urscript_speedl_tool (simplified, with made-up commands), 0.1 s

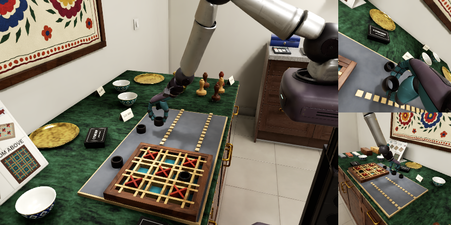R -50 536 993, 0 100 0, -89 0 46, 38, tips 15 19 124, 24 72 125, 6 72 125, -10 42 56, -22 42 51. Base. Camera 643, 0 46 89, 100 1 0

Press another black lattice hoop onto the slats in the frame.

speedl(in_tool([0.175, -0.147, 0.002, 0.00, 0.00, 0.00]), a=5)
rq_move(194)
set_thumb([0.000, 0.000, 0.000])
set_index([0.000, 0.000, 0.000])
set_middle([0.000, 0.000, 0.000])
set_ring([0.000, 0.000, 0.000])
set_little([0.000, 0.000, 0.000])
set_base([0.000, 0.000, 0.00])
